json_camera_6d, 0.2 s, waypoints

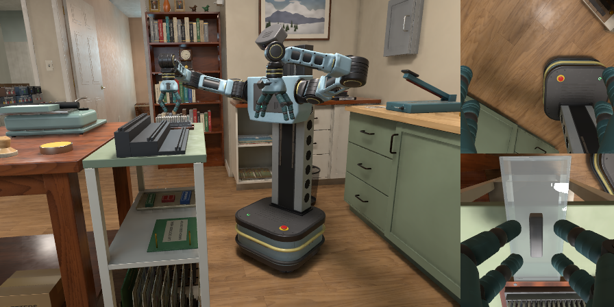R -285 -214 1441, 2 97 24, 99 -5 9, 28, tips 19 -22 131, 19 22 131, -19 22 131, -19 -22 131. L 161 -140 1104, 3 97 24, -72 -15 68, 112, tips 19 66 131, 19 -66 131, -19 -66 131, -19 66 131. Base. Camera 1005, -2 -97 -24
{"right": {"position": [-0.285, -0.214, 1.441], "rotation": [-0.103, -0.234, 0.967, 0.994, -0.047, 0.095], "gripper": 0.028, "thumb": [0.019, -0.022, 0.131], "index": [0.019, 0.022, 0.131], "middle": [-0.019, 0.022, 0.131], "ring": [-0.019, -0.022, 0.131]}, "left": {"position": [0.161, -0.140, 1.104], "rotation": [-0.697, 0.190, -0.691, -0.716, -0.150, 0.681], "gripper": 0.112, "thumb": [0.019, 0.066, 0.131], "index": [0.019, -0.066, 0.131], "middle": [-0.019, -0.066, 0.131], "ring": [-0.019, 0.066, 0.131]}, "base": [0.000, 0.000, 0.000]}

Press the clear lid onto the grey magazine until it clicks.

{"right": {"position": [-0.285, -0.196, 1.444], "rotation": [-0.098, -0.235, 0.967, 0.995, -0.046, 0.089], "gripper": 0.028, "thumb": [0.019, -0.022, 0.131], "index": [0.019, 0.023, 0.131], "middle": [-0.019, 0.023, 0.131], "ring": [-0.019, -0.022, 0.131]}, "left": {"position": [0.160, -0.140, 1.104], "rotation": [-0.697, 0.191, -0.691, -0.716, -0.151, 0.681], "gripper": 0.112, "thumb": [0.019, 0.066, 0.131], "index": [0.019, -0.066, 0.131], "middle": [-0.019, -0.066, 0.131], "ring": [-0.019, 0.066, 0.131]}, "base": [0.000, 0.000, 0.000]}
